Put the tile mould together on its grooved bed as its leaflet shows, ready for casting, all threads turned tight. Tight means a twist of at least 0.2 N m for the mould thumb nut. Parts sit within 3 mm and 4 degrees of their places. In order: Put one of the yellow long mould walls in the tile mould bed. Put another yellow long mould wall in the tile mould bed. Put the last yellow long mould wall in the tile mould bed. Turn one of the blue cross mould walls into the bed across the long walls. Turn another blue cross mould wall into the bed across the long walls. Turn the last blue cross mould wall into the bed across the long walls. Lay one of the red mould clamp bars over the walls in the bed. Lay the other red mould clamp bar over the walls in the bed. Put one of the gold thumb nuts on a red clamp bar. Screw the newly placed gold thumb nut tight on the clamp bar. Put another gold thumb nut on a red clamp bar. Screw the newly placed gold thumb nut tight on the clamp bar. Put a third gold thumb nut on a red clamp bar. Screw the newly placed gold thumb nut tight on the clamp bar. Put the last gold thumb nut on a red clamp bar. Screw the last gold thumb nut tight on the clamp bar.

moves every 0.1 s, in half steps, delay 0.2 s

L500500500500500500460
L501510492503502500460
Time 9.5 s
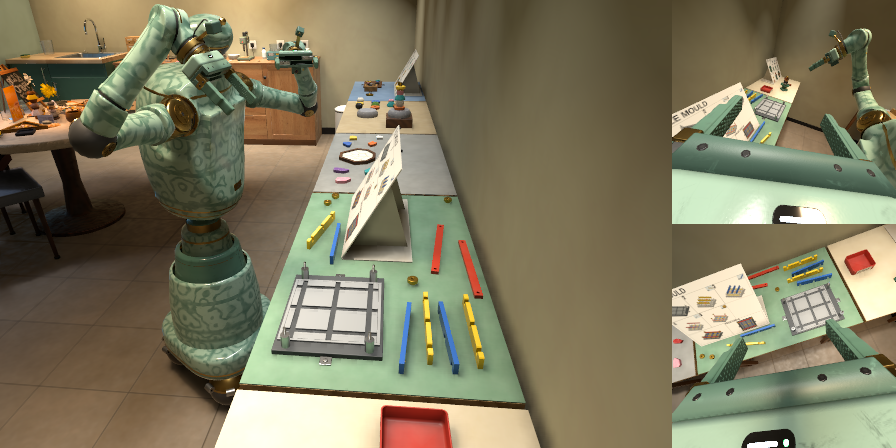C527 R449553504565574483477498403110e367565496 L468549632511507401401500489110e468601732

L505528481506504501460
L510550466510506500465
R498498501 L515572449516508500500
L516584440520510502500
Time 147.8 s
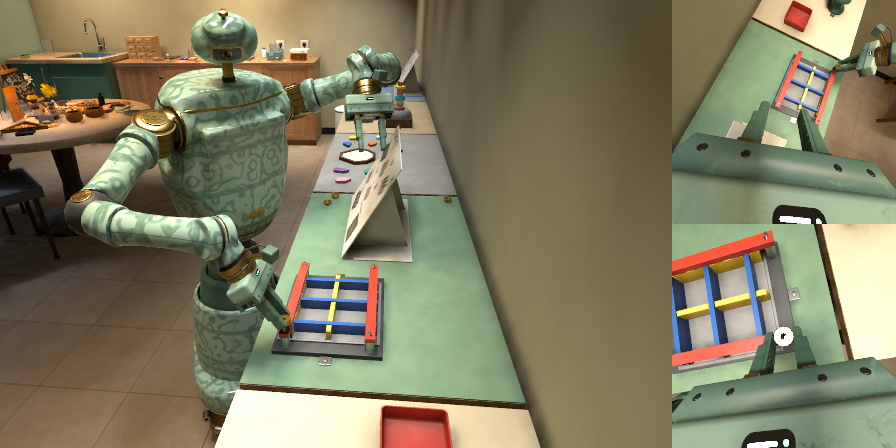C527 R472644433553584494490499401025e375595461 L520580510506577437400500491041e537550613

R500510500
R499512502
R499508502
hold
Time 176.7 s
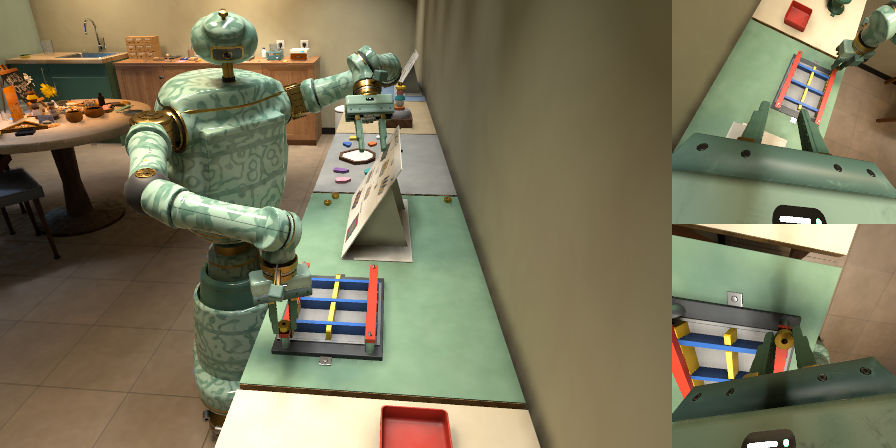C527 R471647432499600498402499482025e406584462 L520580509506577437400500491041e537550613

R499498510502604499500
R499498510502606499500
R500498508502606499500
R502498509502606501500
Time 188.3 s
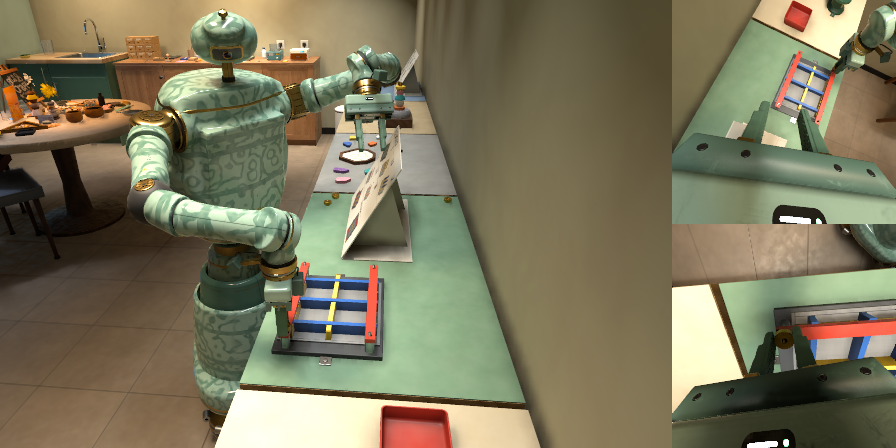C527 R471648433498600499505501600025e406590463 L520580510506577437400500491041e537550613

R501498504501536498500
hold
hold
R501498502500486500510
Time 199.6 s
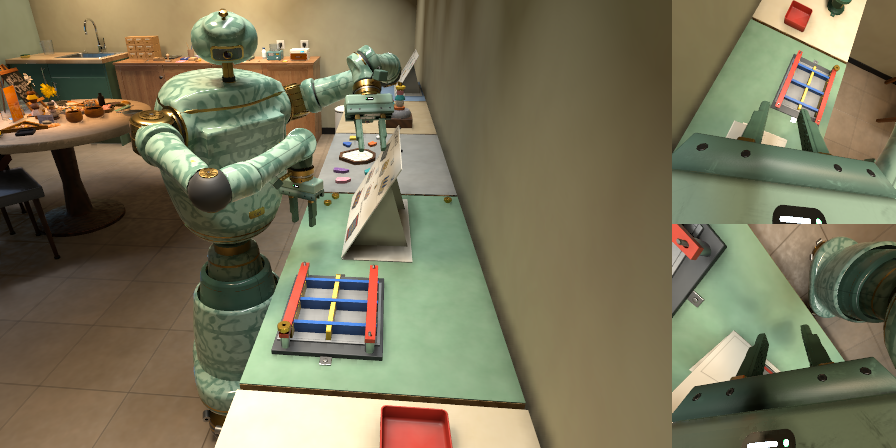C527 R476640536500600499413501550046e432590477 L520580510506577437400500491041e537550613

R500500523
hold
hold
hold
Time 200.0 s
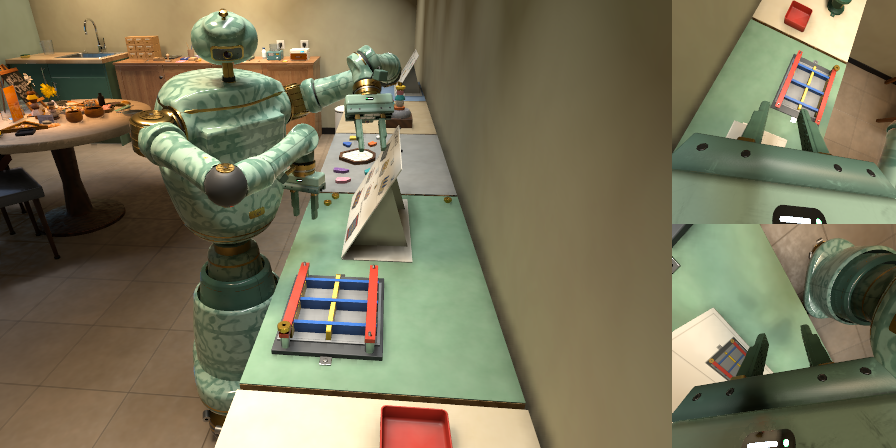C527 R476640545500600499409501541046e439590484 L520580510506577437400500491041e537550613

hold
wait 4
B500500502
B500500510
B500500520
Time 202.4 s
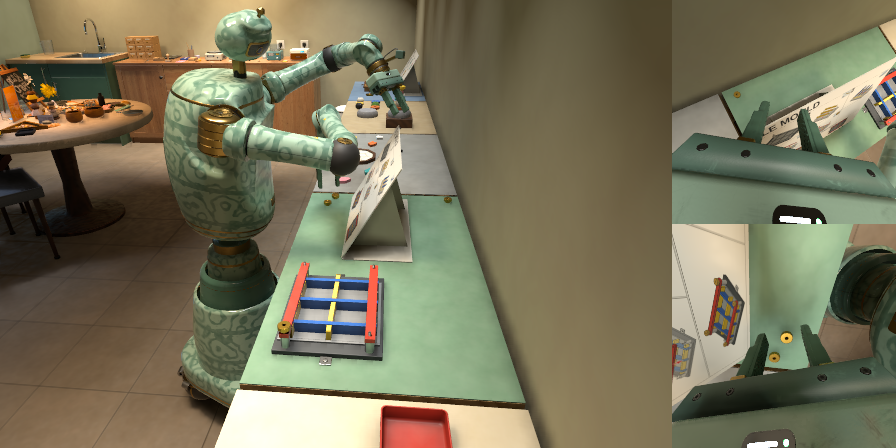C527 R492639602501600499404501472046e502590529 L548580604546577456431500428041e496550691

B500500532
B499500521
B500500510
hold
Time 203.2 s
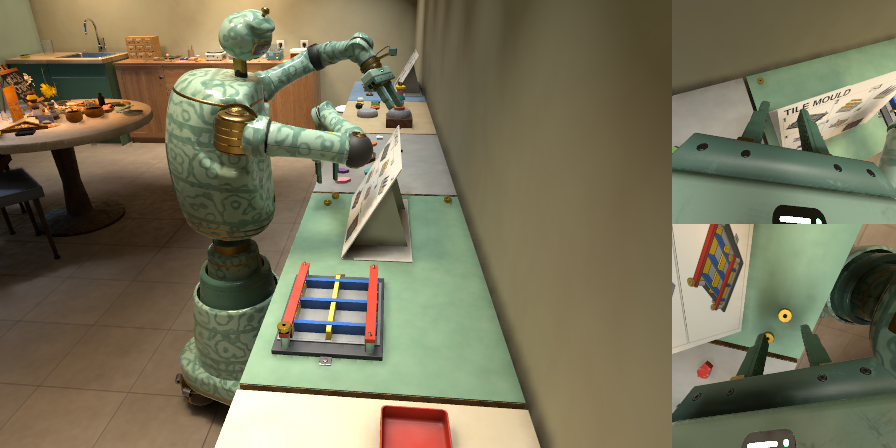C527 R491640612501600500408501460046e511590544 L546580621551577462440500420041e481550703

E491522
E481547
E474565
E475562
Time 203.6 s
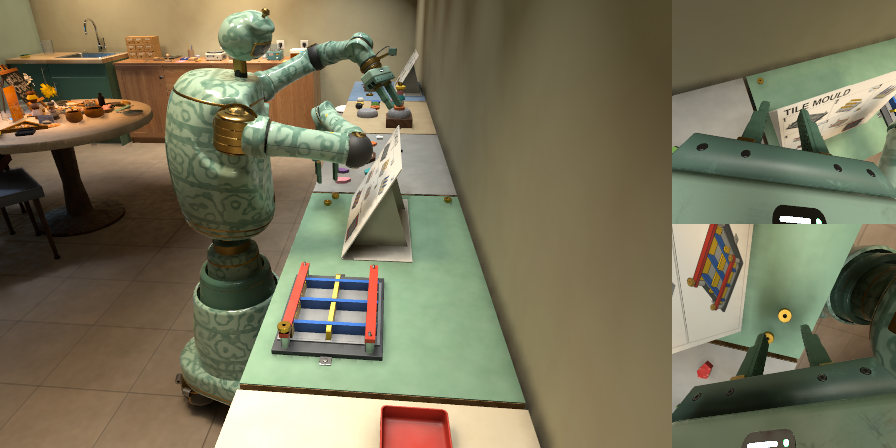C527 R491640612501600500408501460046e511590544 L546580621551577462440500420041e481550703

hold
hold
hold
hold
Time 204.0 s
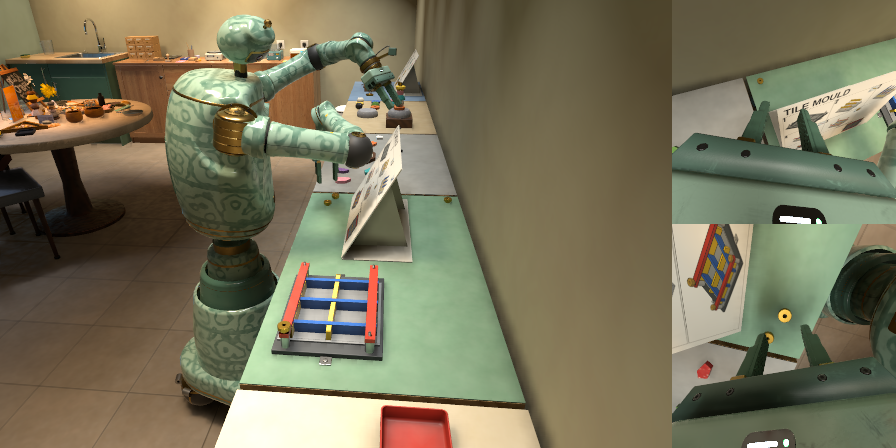C527 R491640612501600500408501460046e511590544 L546580621551577462440500420041e481550703

hold
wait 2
R499518498
R499536498
R499540498501500502500
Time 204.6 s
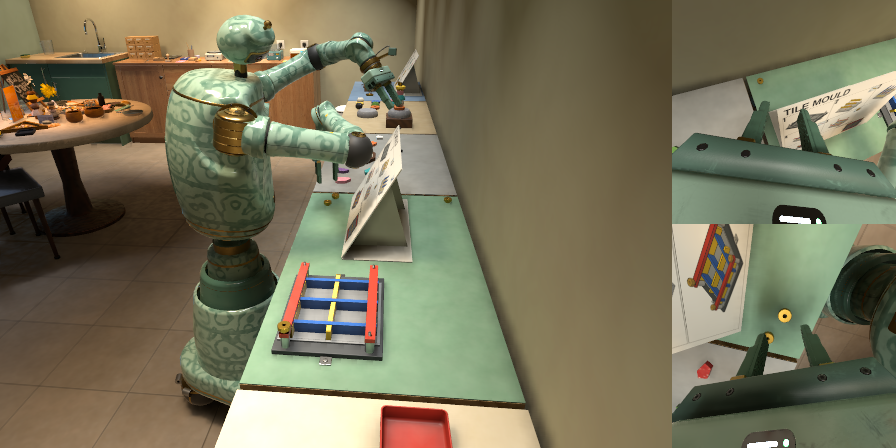C527 R491640612501600500408501460046e511590544 L546580621551577462440500420041e481550703

R499534498
R500520500
hold
hold
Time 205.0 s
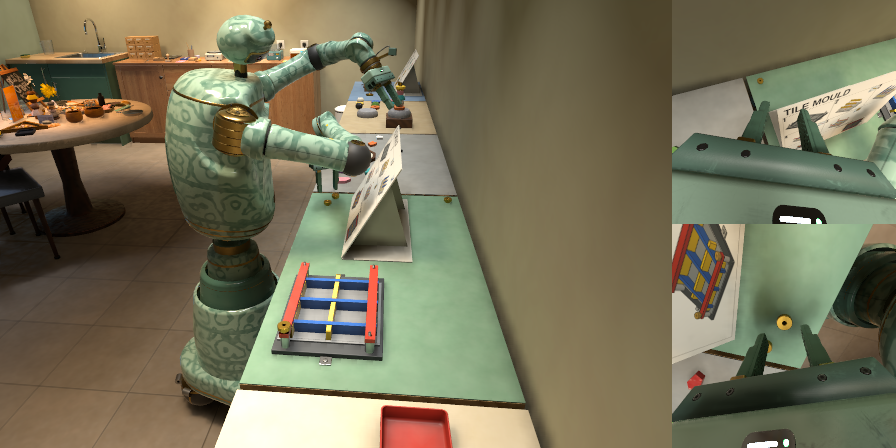C527 R491648612500600500408500460046e510595543 L546580621551577462440500420041e481550703

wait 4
R497514499
R496530498500498500500
R498540497
R499544498
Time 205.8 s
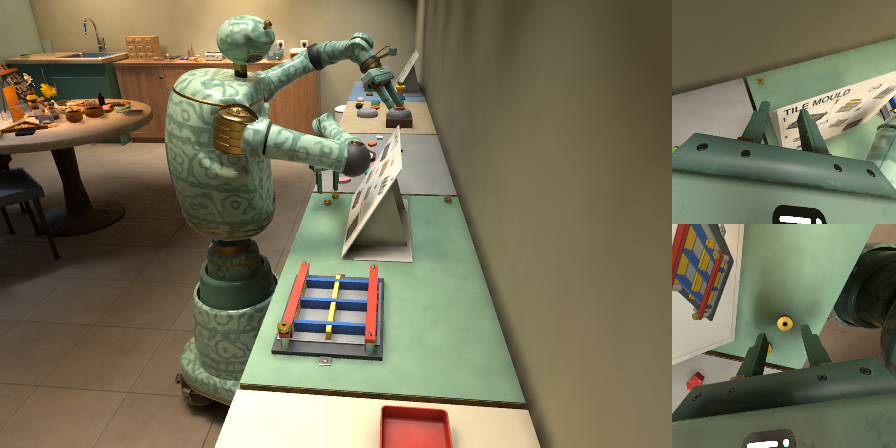C527 R491650612500600500408500460046e510596542 L546580621551577462440500420041e481550703

R499538498
R500526500
R500514500
hold
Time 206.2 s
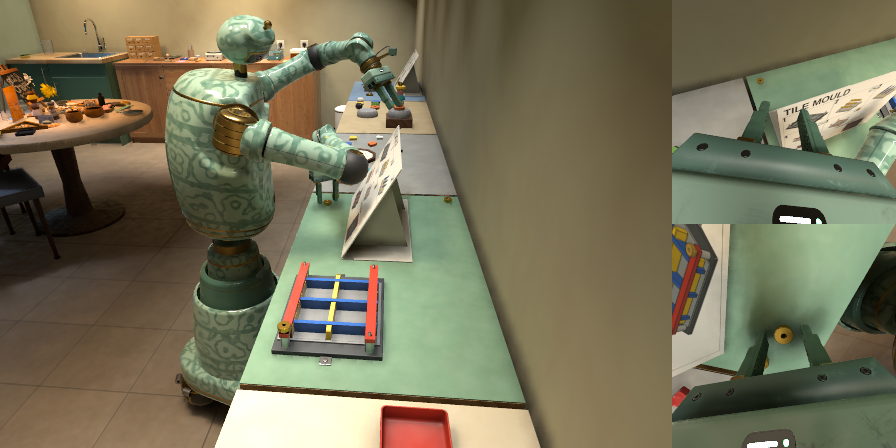C527 R490659612500600500409500459046e508602542 L546580621551577462440500420041e481550703

hold
R497498499500500500460
R497498499500500500460
R500500500500500500465
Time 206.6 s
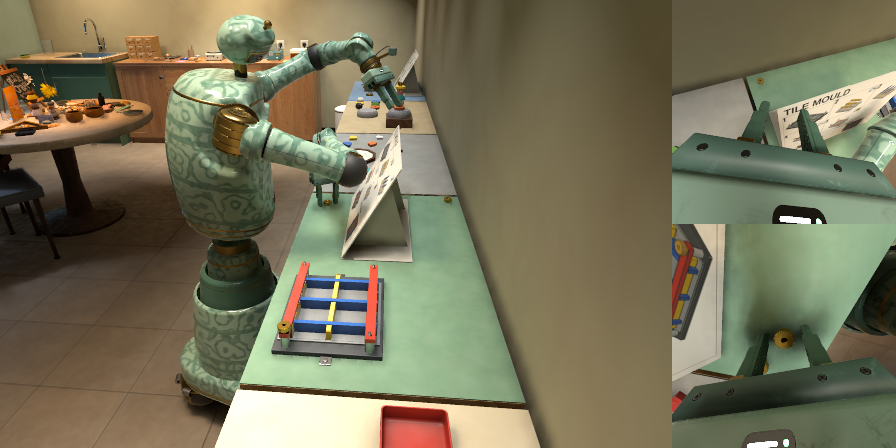C527 R490661612500600500409500459046e508603542 L546580621551577462440500420041e481550703

hold
hold
hold
R500482493
R500466478500502500500
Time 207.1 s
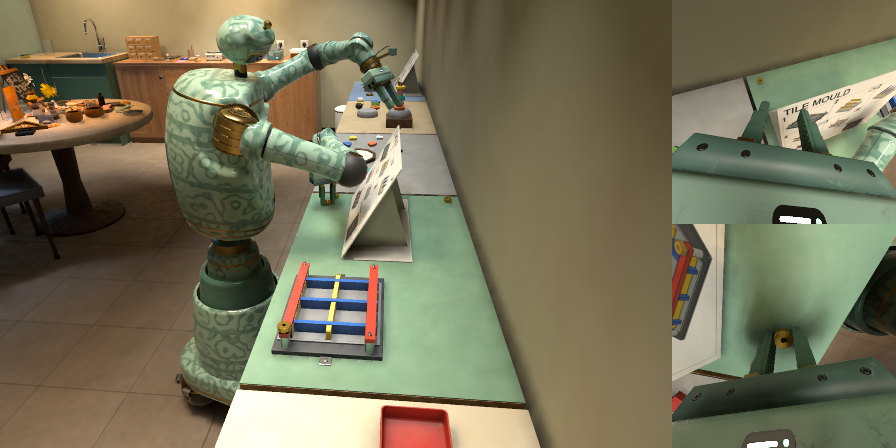C527 R490661612500600500409500459024e508603542 L546580621551577462440500420041e481550703

R504464447500510500500
R510470417500518500500
R513476400500524500500
R511482394498528501500
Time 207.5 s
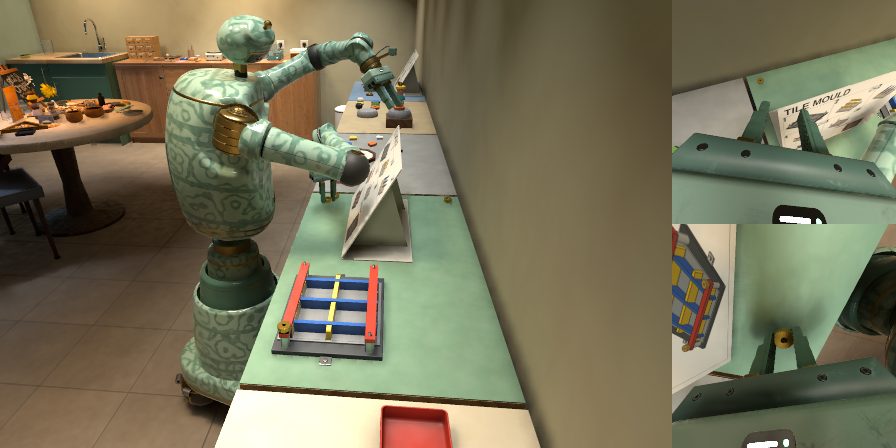C527 R491654604500600500407500464024e509600536 L546580622551577462440500420041e481550703

R510486392498532501500
R510490392498534501500
R510490392498536501500
R510490392498536501500
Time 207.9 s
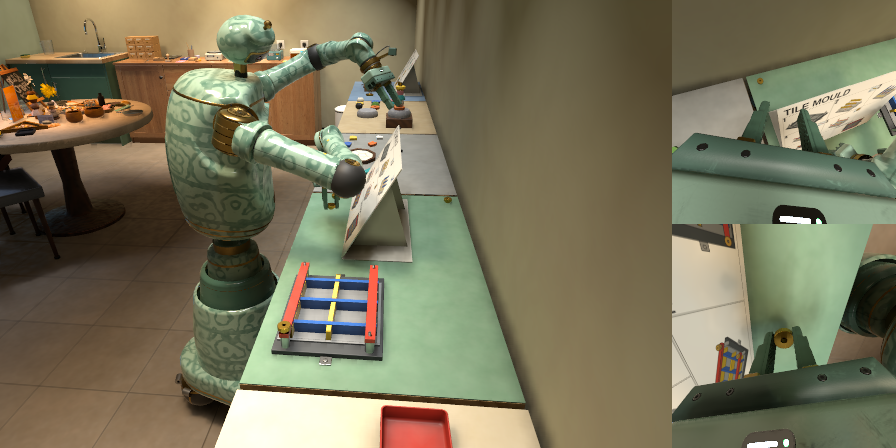C527 R494650581500600501401500485024e505597512 L546580621551577462440500420041e481550703

R509490394497536499500
R507490395497536499500
R505488396500538500500
R504488397500538500500
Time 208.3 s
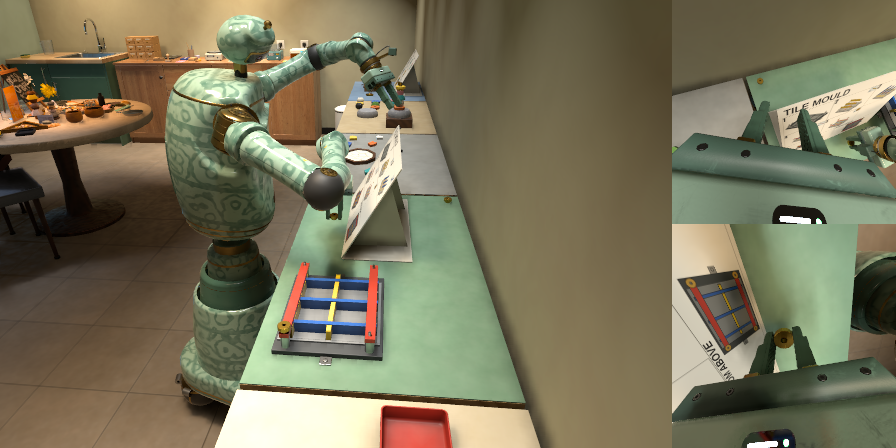C527 R496648557500600500401500513024e492594488 L546580621551577462440500420041e481550703

R503488400498536501500
R503488402498536501500
R505488403500536500500
R509490401500538500500
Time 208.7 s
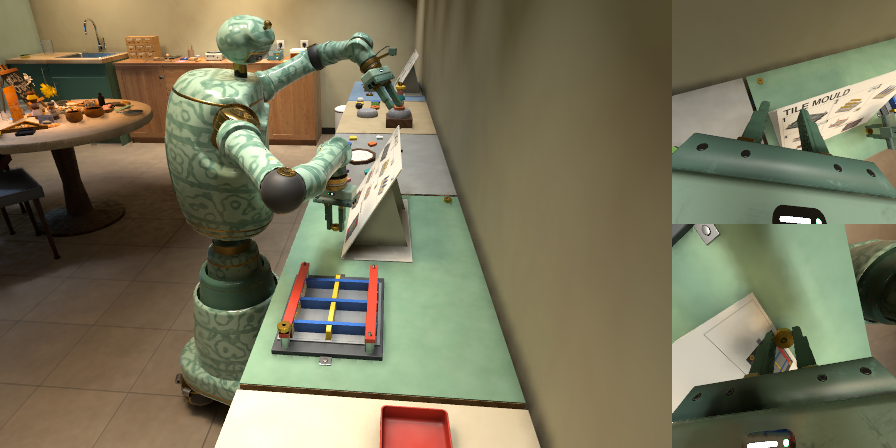C527 R497646535500600500408499540024e471588470 L546580621551577462440500420041e481550703

R513492403500538500500
R516494405500536500500
R518494404497536499500
R520496403497536499500
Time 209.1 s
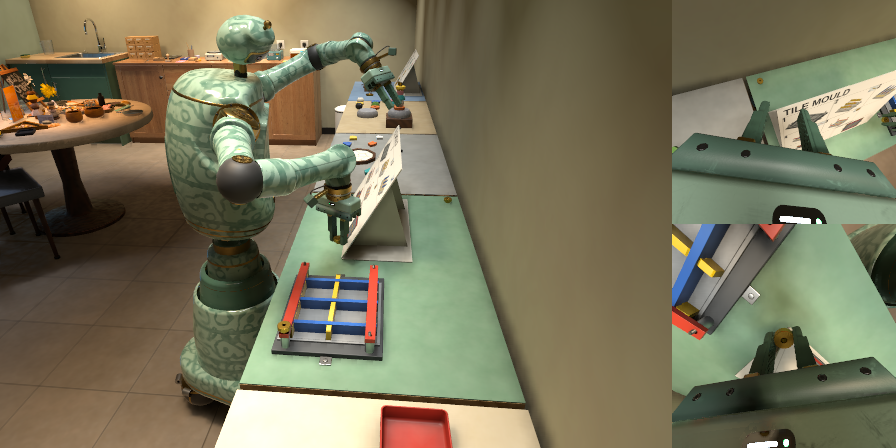C527 R500644513500600501423499564024e452578462 L546580621551577462440500420041e481550703

R520496403500536500500
R520496403500536500500e472490497
R519494401499536498500e474498498
R516494398499536498500e483498499
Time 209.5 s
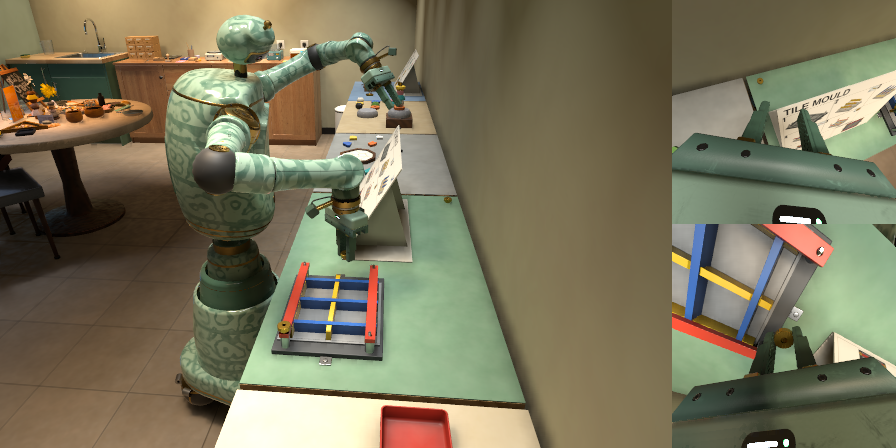C527 R504643491499600501444499583024e442572460 L546580621551577462440500420041e481550703

R515492396500536500500
R516492394498536501500
R514492395497536499500
R514492395497534499500
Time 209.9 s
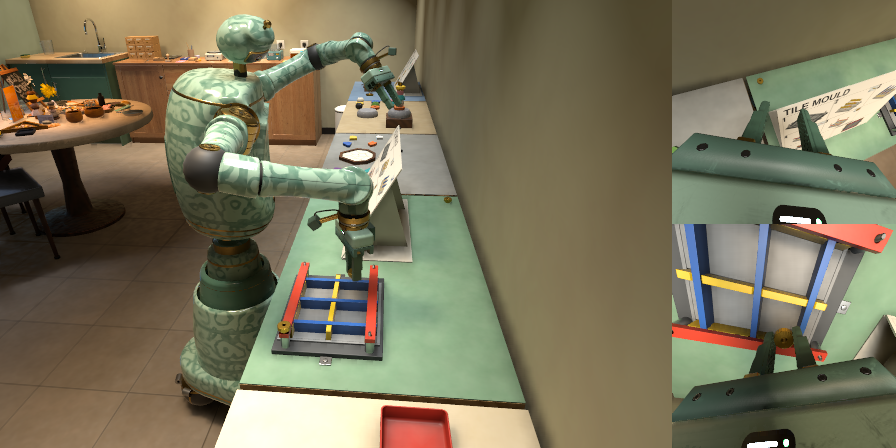C527 R508642469500600501469499595024e438572460 L546580621551577462440500420041e481550703

R514494395500534500500
R514496397500532500500
R514500402497528499500
R512508413497522499500
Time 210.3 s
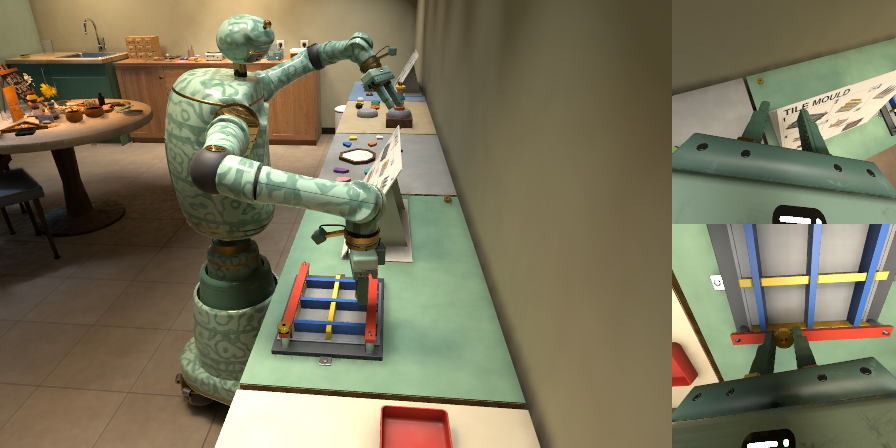C527 R511641445500600501495499600024e441572460 L546580621551577462440500420041e481550703

R507516442497514499500
R503522472497506499500
R502514492
R502504499500500500500
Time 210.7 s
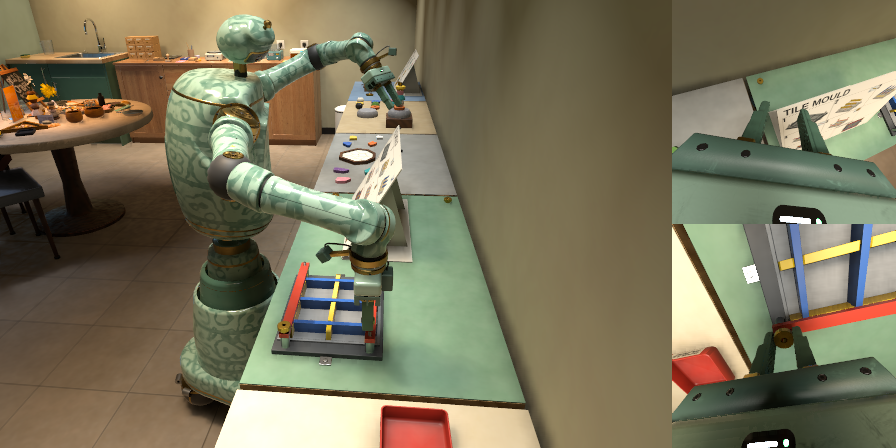C527 R513643429500600500510500600024e448576461 L546580621551577462440500420041e481550703

hold
hold
hold
hold
hold
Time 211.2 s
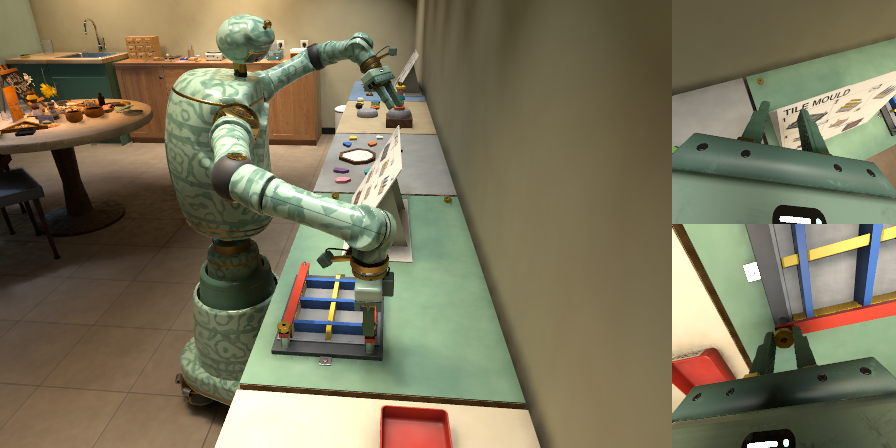C527 R513645428500600500510500600024e450577461 L546580621551577462440500420041e481550703

hold
hold
R499498503
hold
hold
R500498500
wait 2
R501500497498500501500
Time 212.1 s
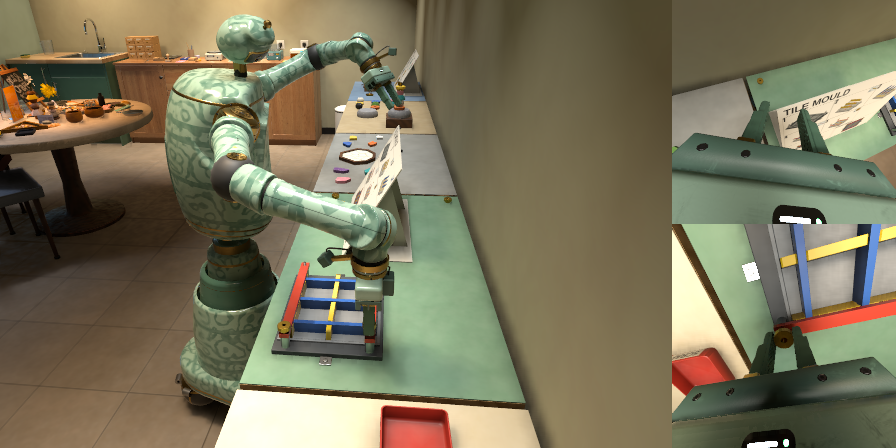C527 R513645429500600500510500600024e450577461 L546580621551577462440500420041e481550703

R503502493497500502500
R502506496
R501508497
R499508498
R498508501
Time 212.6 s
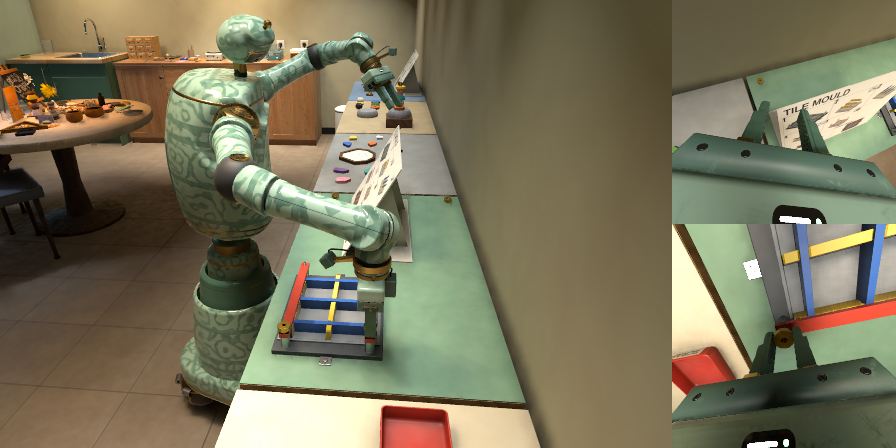C527 R514645428499600499510501600024e451577461 L546580621551577462440500420041e481550703

R500510500
R500510500
R502512499
R500500500
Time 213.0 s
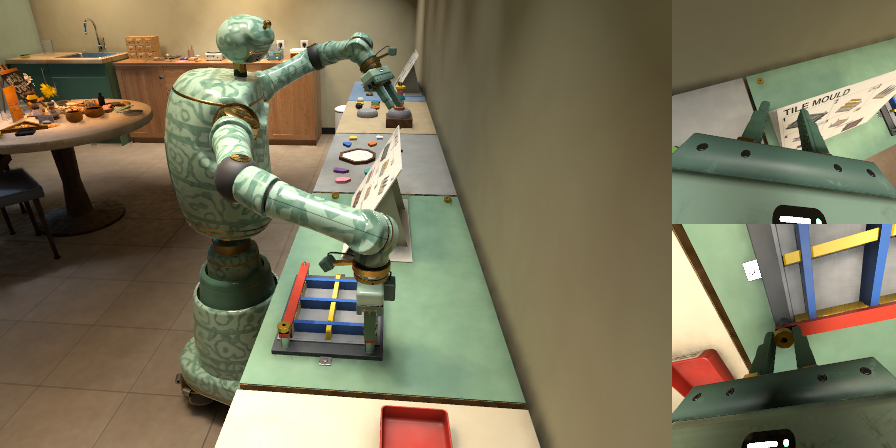C527 R513647428499600499510501599024e451578461 L546580621551577462440500420041e481550703

R502500499
hold
hold
hold
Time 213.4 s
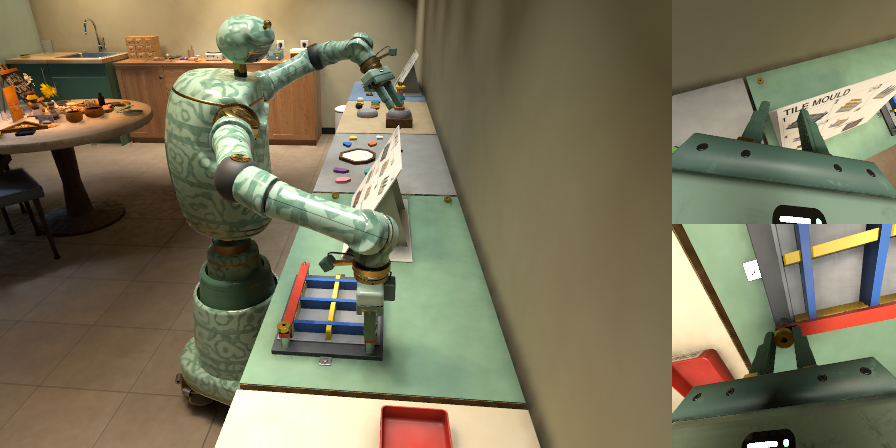C527 R513647428499600499510501600024e451578461 L546580621551577462440500420041e481550703

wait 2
R503498501
R503496501
R503494501
hold
R500498500
hold
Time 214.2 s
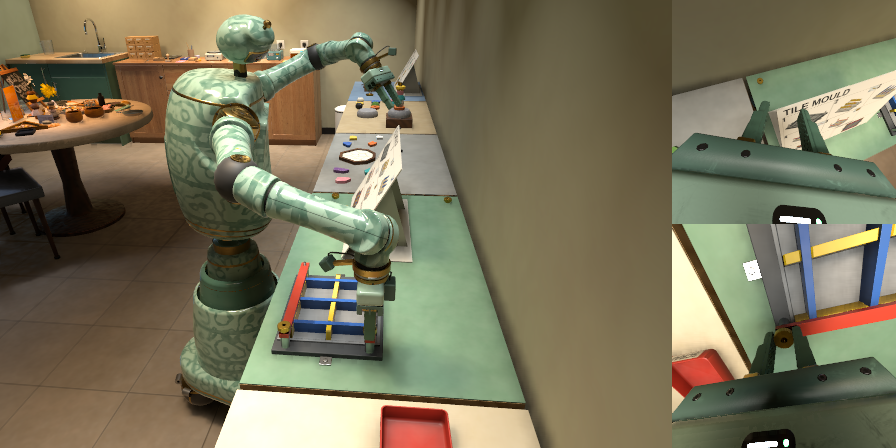C527 R513647428499600499510501600024e451578461 L546580621551577462440500420041e481550703

hold
R503498501
hold
hold
R500498500500500500500
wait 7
R500498500499518498504
R503498501499536498500
R503498501500542500500
R503498501500538500510
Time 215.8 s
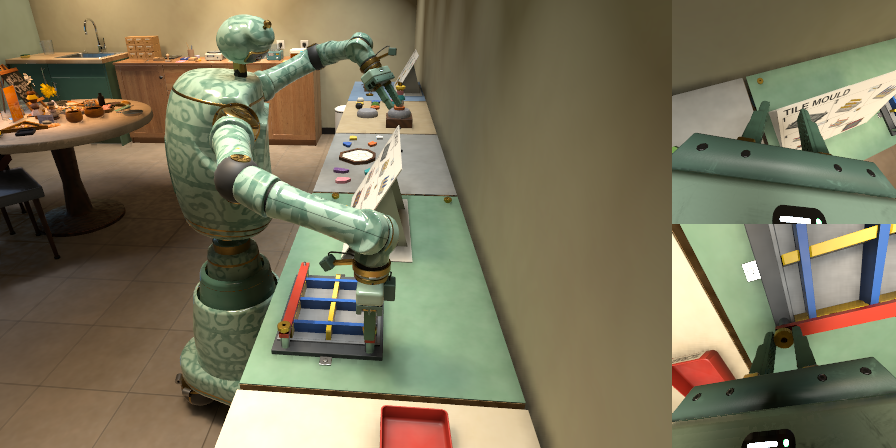C527 R513647428499600499515502599025e451577461 L546580621551577462440500420041e481550703

R503498501499508498500
R500500500500472500500
R497500499500438500500
R498500501500412500500
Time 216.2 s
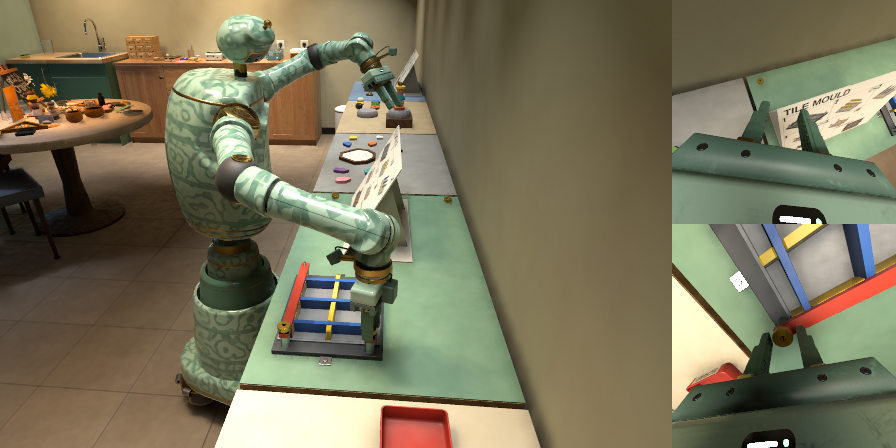C527 R514647428499600498536502593035e451578461 L546580621551577462440500420041e481550703

R498498501500402500500
R500498500500400500500
R499498498500400500500
R497500499500400500500
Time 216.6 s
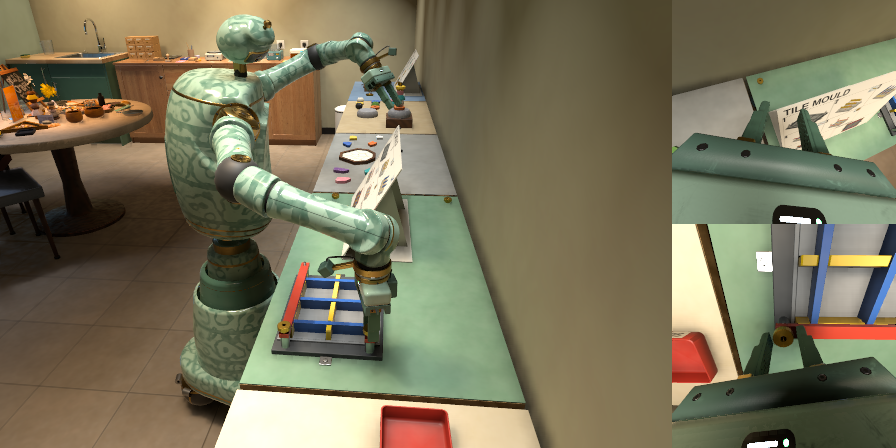C527 R514647428499600499477501597035e451578461 L546580621551577462440500420041e481550703

R498500501498400501500
R500498500498400501500
R500498500500400500500
R500500500500400500500
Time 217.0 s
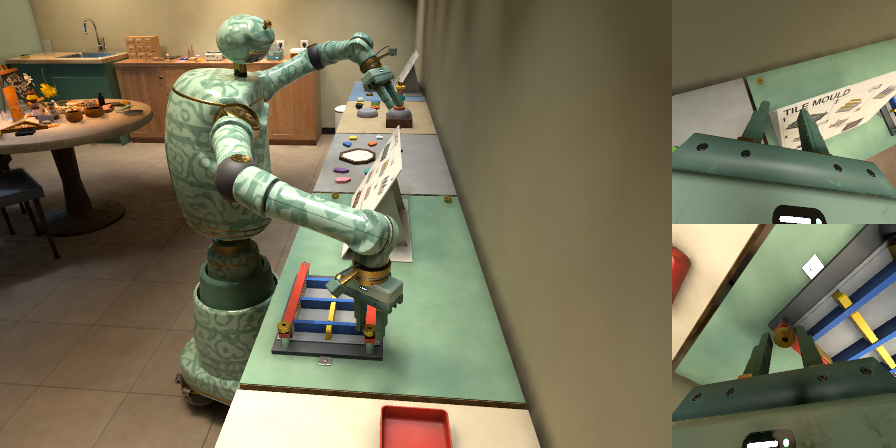C527 R514647428499600499416500554035e451578461 L546580621551577462440500420041e481550703

R498500501500398500500
R498498501500400500500
R500498500500400500500
R500498500498400501500
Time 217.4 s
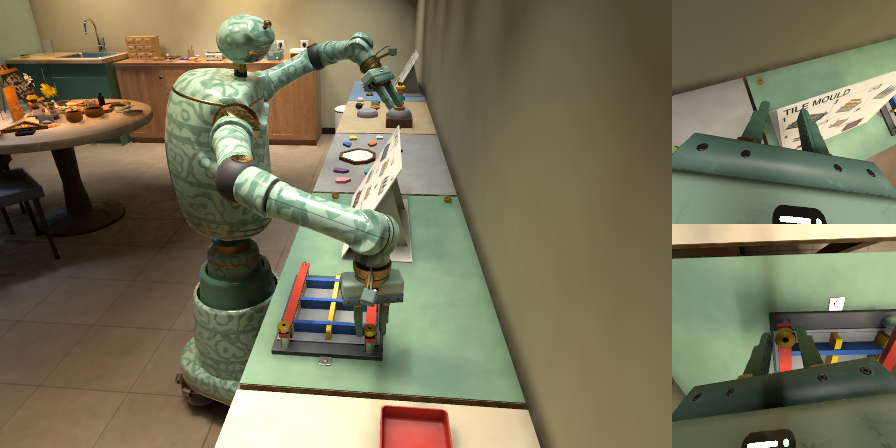C527 R514647428499600499402499480035e451578461 L546580621551577462440500420041e481550703

R500500500498400501500
R497500499500400500500
R497498499500400500500
R500498500500400500500
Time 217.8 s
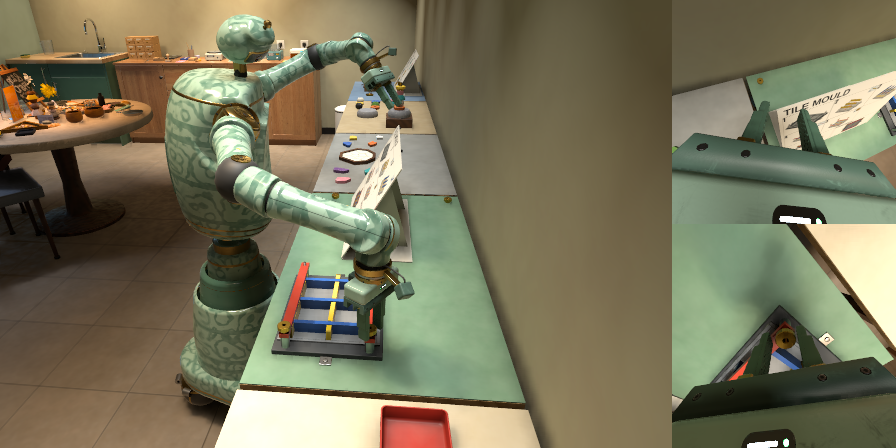C527 R514647428499600498443498418035e451578461 L546580621551577462440500420041e481550703

R500498500500400500500
R500500500500400500500
R498500501500400500500
R498498501500402500500
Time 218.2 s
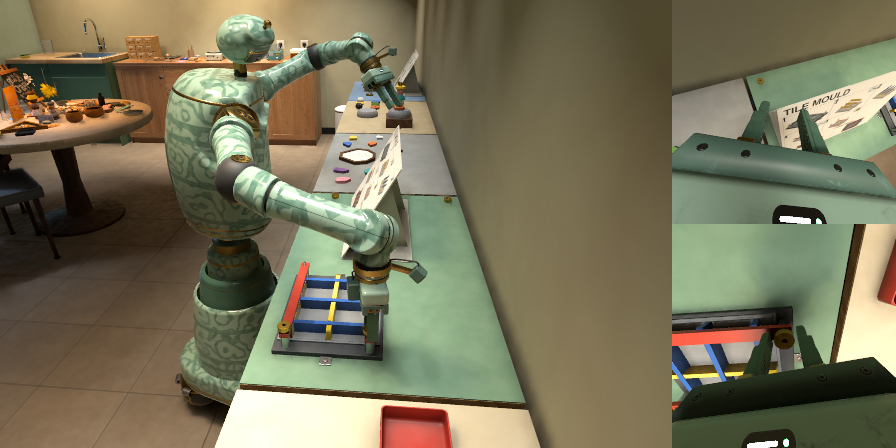C527 R514647428499600498516499401035e451578461 L546580621551577462440500420041e481550703

R500498500500418500500
R500498500500444500484
R500500500500494500500
R501498497500540500500
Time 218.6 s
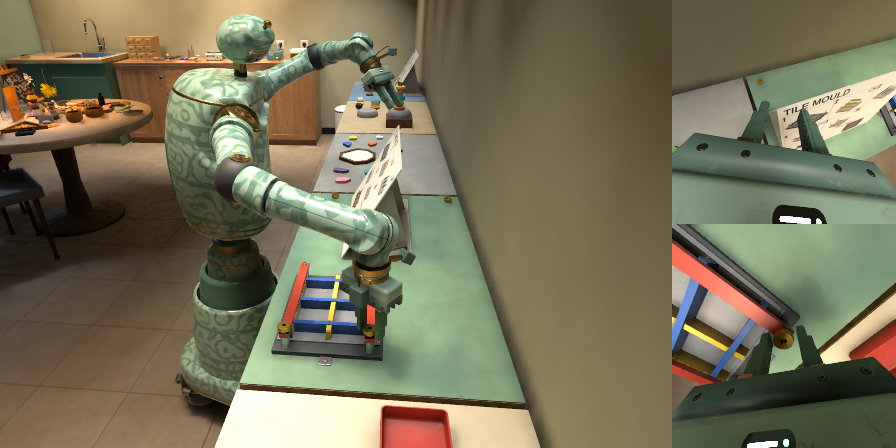C527 R514647428500600499577499436035e451578461 L546580621551577462440500420041e481550703

R501498497500578500500
R501498497500600500493
R499498498500610500500
R499498498499610498500
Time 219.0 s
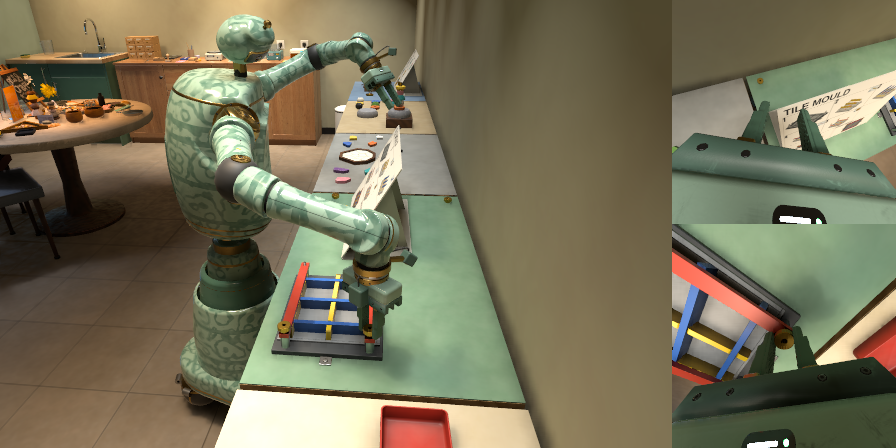C527 R514647428499600499561500421025e451578461 L546580621551577462440500420041e481550703

R500498500499610498500
R500498500500608500500
R498498501500606500500
R498498501500608500500
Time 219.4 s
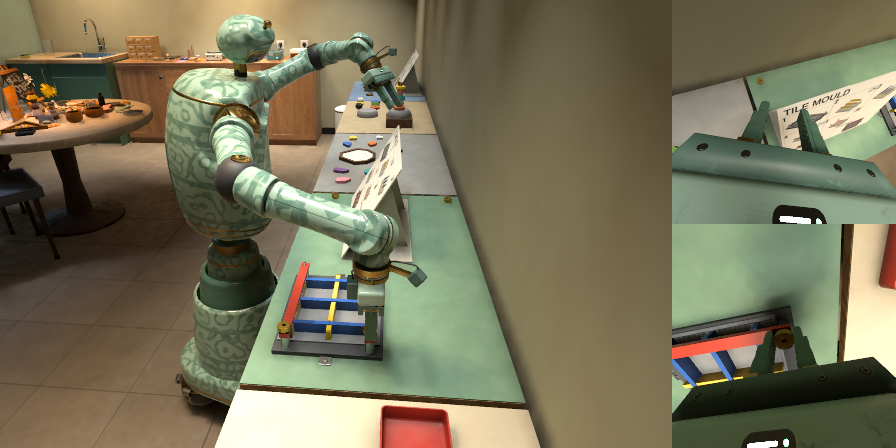C527 R514647428499600499482499402025e451578461 L546580621551577462440500420041e481550703

R499498503500608500500
R499498503500608500500
R499498503502608499500
R501498504502608499500
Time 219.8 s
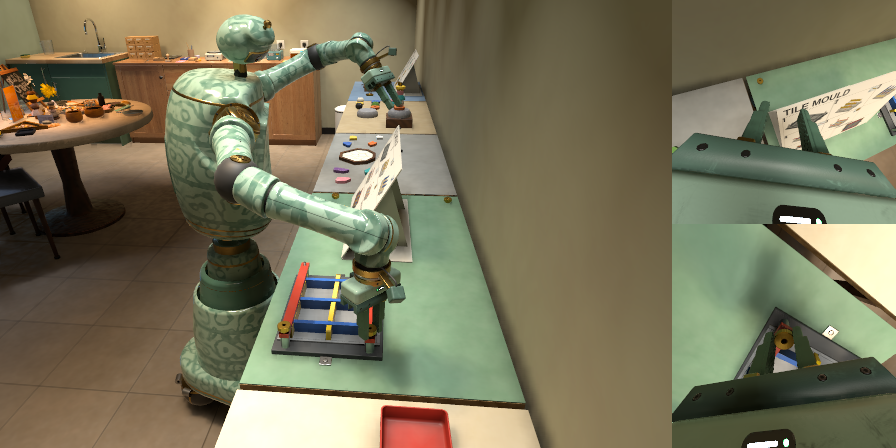C527 R514647427499600498416498446025e451578461 L546580621551577462440500420041e481550703

R502498503502608499500
R502498503502608499500
R502498503502608499500
R504498502501608497500
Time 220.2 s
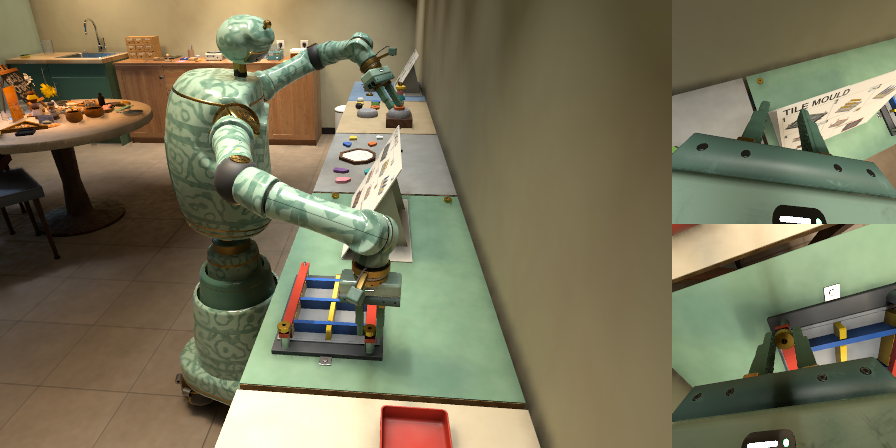C527 R513647427499600498403499525025e451578461 L546580621551577462440500420041e481550703

R504498502499608498500
R504498502501608497500
R506498501501608497500
R506498501501604497500
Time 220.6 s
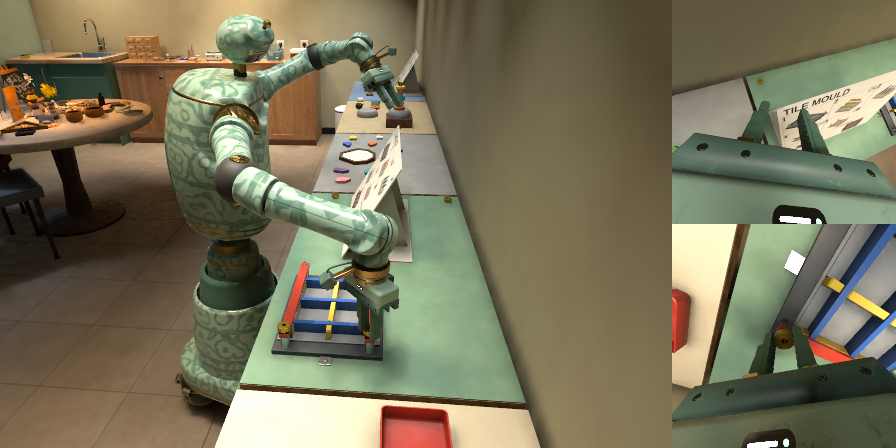C527 R513647428498600498453501588025e451578461 L546580621551577462440500420041e481550703

R506498501499586498500
R506498501499562498510
R504498499501520497500
R506498498501476497500
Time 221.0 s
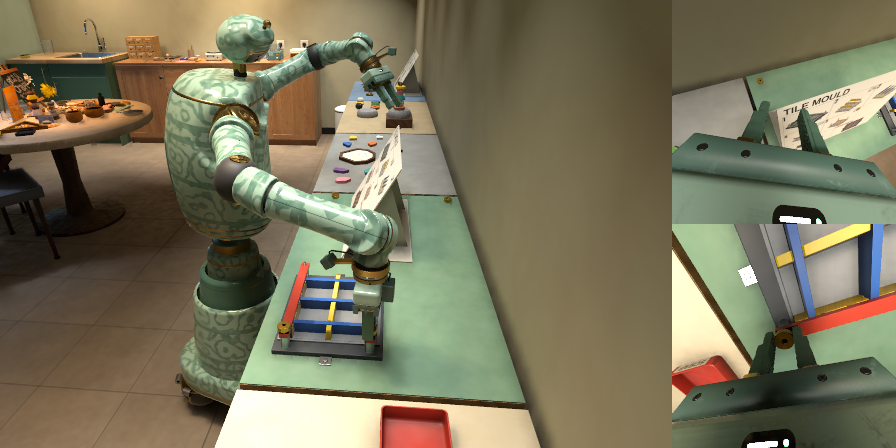C527 R513647428498600499526502596025e451578461 L546580621551577462440500420041e481550703

R502500499500436500500
R498500501500410500500
R498500501500402500500
R500498500498400501500
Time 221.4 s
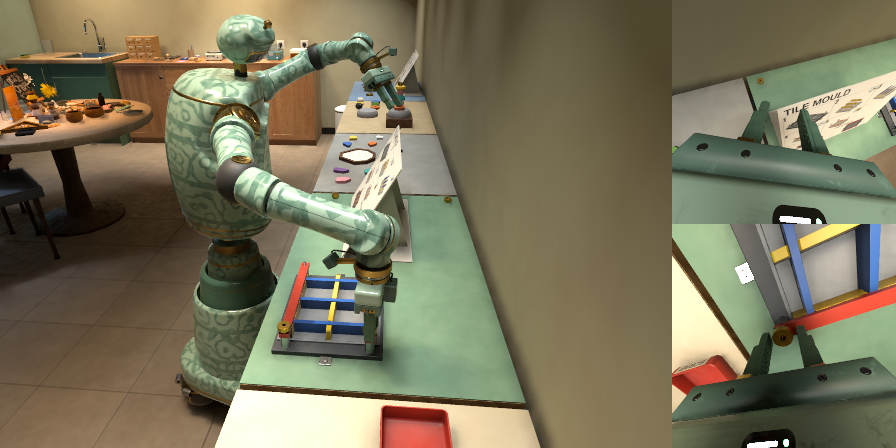C527 R514647428499600499514501599035e452578461 L546580621551577462440500420041e481550703

R500498500498400501500
R498500501500400500500
R498500501500400500500
R500498500500400500500
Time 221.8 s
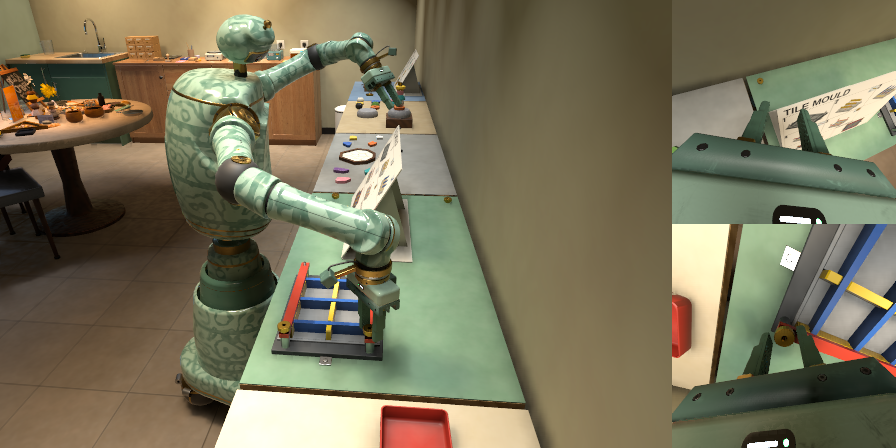C527 R514647428499600499442500582035e451578461 L546580621551577462440500420041e481550703

R500498500500398500500
R500500500500400500500
R499498498500400500500
R497498499500400500500
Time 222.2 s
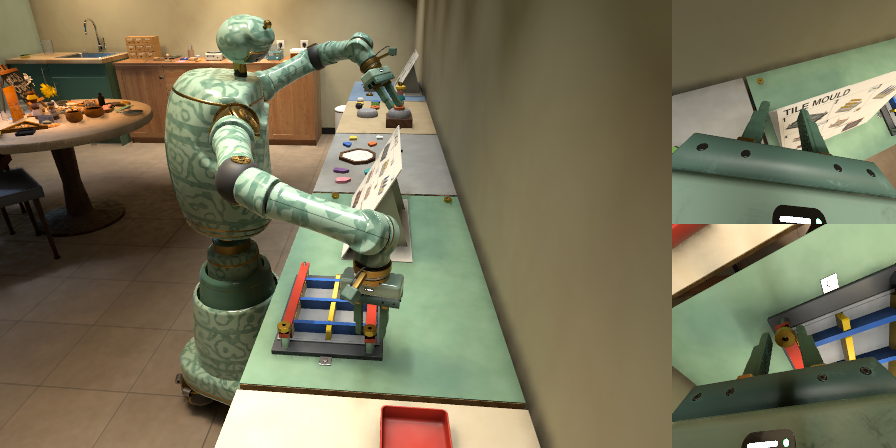C527 R514647428499600499402499518035e451578461 L546580621551577462440500420041e481550703

R498500501500400500500
R500500500500400500500
R500500500500400500500
R498498501500400500500
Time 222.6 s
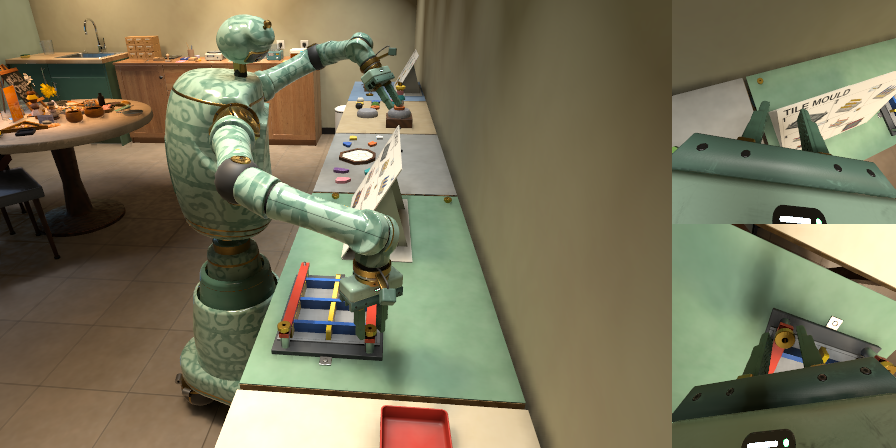C527 R514647428499600499416499445035e451578461 L546580621551577462440500420041e481550703

R498498501499400498500
R500498500499400498500
R500498500500400500500
R500498500498400501500
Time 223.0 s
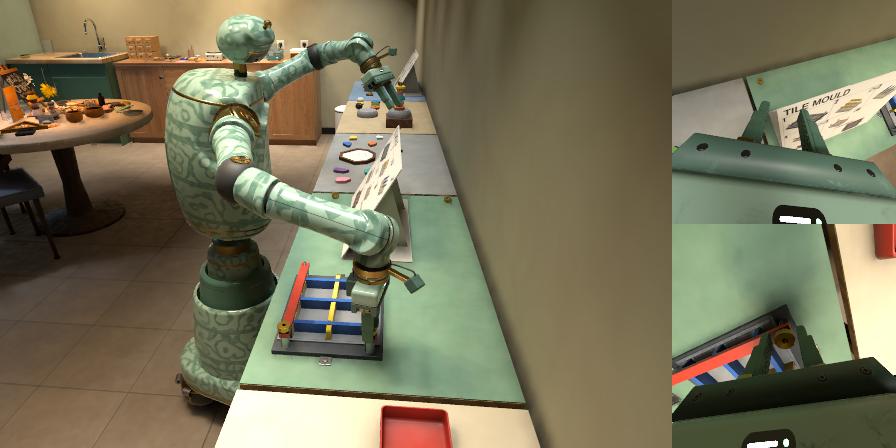C527 R514647428499600499478499402035e451578461 L546580621551577462440500420041e481550703

R500500500498400501500
R497500499500402500500
R497498499500418500500
R500498500500440500500
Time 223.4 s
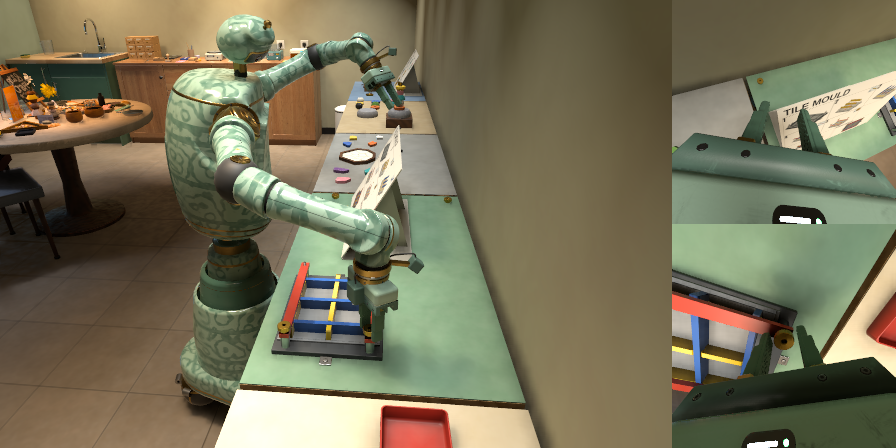C527 R514647428499600498552499415035e451578461 L546580621551577462440500420041e481550703

R500498500501468502500
hold
R498500501
hold
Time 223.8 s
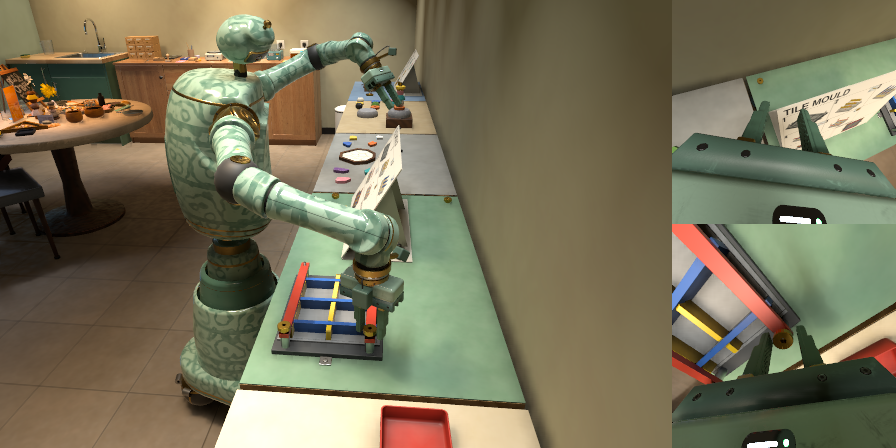C527 R514647428499600499585500447035e451578461 L546580621551577462440500420041e481550703

R498500501500504500483
R500500500500526500500
R500498500500552500500
R502498499499578498500
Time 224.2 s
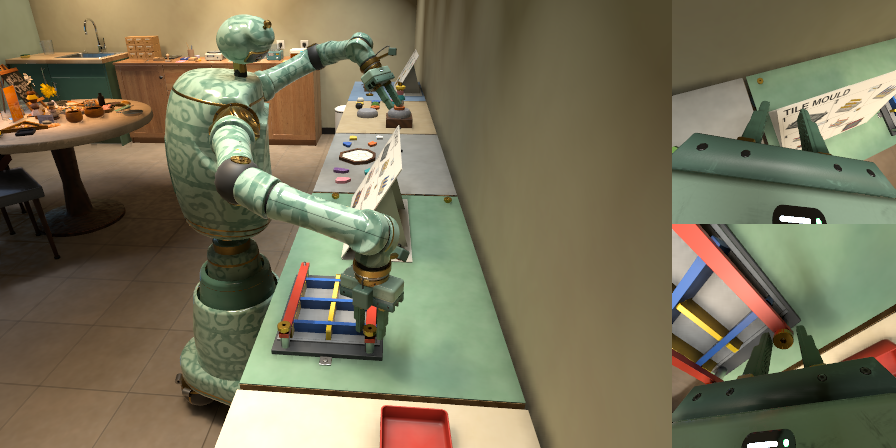C527 R514647428499600499584500446035e451578461 L546580621551577462440500420041e481550703

R502498499499598498500
R502498499499608498500
R500498500499608498500
R500498500499606498500
